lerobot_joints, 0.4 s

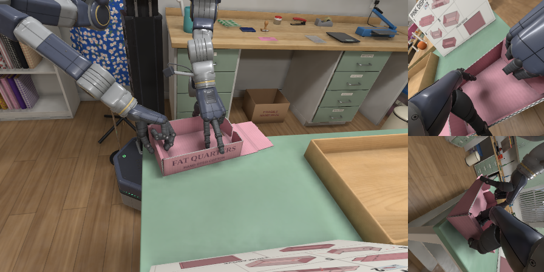R joints 47 101 -115 94 -45 23 96, 532 -115 836, 45 5 -89, -1 100 5, 27, tips 15 26 124, 24 69 126, 6 68 125, -10 40 66, -22 39 60. L joints -24 40 -3 93 -12 -103 19, 523 29 850, -9 0 -100, -100 2 9, 96, tips 14 30 114, 24 -106 124, 2 -151 104, -10 -40 66, -22 -39 59. Torso joints 471. Base. Camera 1032 -237 1310, -68 36 -64, 41 91 8
{"right_j1.pos": 46.9, "right_j2.pos": 100.7, "right_j3.pos": -115.0, "right_j4.pos": 94.5, "right_j5.pos": -45.2, "right_j6.pos": 22.9, "right_j7.pos": 96.2, "right_grip.pos": 28, "right_thumb_x.pos": 15.1, "right_thumb_y.pos": 26.3, "right_thumb_z.pos": 124.5, "right_index_x.pos": 23.9, "right_index_y.pos": 69.3, "right_index_z.pos": 125.6, "right_middle_x.pos": 6.1, "right_middle_y.pos": 67.6, "right_middle_z.pos": 125.4, "right_ring_x.pos": -9.6, "right_ring_y.pos": 40.3, "right_ring_z.pos": 66.1, "right_little_x.pos": -21.6, "right_little_y.pos": 38.8, "right_little_z.pos": 59.9, "left_j1.pos": -23.6, "left_j2.pos": 40.1, "left_j3.pos": -2.6, "left_j4.pos": 93.0, "left_j5.pos": -11.7, "left_j6.pos": -103.4, "left_j7.pos": 19.2, "left_grip.pos": 100, "left_thumb_x.pos": 13.9, "left_thumb_y.pos": 30.0, "left_thumb_z.pos": 114.2, "left_index_x.pos": 23.7, "left_index_y.pos": -105.9, "left_index_z.pos": 124.3, "left_middle_x.pos": 2.0, "left_middle_y.pos": -151.2, "left_middle_z.pos": 104.3, "left_ring_x.pos": -9.9, "left_ring_y.pos": -40.2, "left_ring_z.pos": 66.0, "left_little_x.pos": -21.7, "left_little_y.pos": -38.7, "left_little_z.pos": 59.2, "t1.pos": 470.6, "forward.pos": 0.0, "left.pos": 0.0, "turn_left.pos": 0.0}

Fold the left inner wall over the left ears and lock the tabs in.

{"right_j1.pos": 47.0, "right_j2.pos": 100.5, "right_j3.pos": -115.1, "right_j4.pos": 94.4, "right_j5.pos": -45.3, "right_j6.pos": 22.9, "right_j7.pos": 96.0, "right_grip.pos": 23, "right_thumb_x.pos": 15.1, "right_thumb_y.pos": 30.3, "right_thumb_z.pos": 124.5, "right_index_x.pos": 23.9, "right_index_y.pos": 66.7, "right_index_z.pos": 125.4, "right_middle_x.pos": 6.1, "right_middle_y.pos": 63.6, "right_middle_z.pos": 125.4, "right_ring_x.pos": -9.5, "right_ring_y.pos": 40.2, "right_ring_z.pos": 66.6, "right_little_x.pos": -21.4, "right_little_y.pos": 38.9, "right_little_z.pos": 60.0, "left_j1.pos": -23.6, "left_j2.pos": 40.0, "left_j3.pos": -2.5, "left_j4.pos": 92.8, "left_j5.pos": -11.5, "left_j6.pos": -103.6, "left_j7.pos": 19.3, "left_grip.pos": 100, "left_thumb_x.pos": 14.3, "left_thumb_y.pos": 27.9, "left_thumb_z.pos": 115.5, "left_index_x.pos": 23.7, "left_index_y.pos": -105.9, "left_index_z.pos": 124.3, "left_middle_x.pos": 2.4, "left_middle_y.pos": -147.4, "left_middle_z.pos": 108.2, "left_ring_x.pos": -10.2, "left_ring_y.pos": -40.3, "left_ring_z.pos": 66.7, "left_little_x.pos": -21.4, "left_little_y.pos": -38.7, "left_little_z.pos": 59.2, "t1.pos": 470.4, "forward.pos": 0.0, "left.pos": 0.0, "turn_left.pos": 0.0}
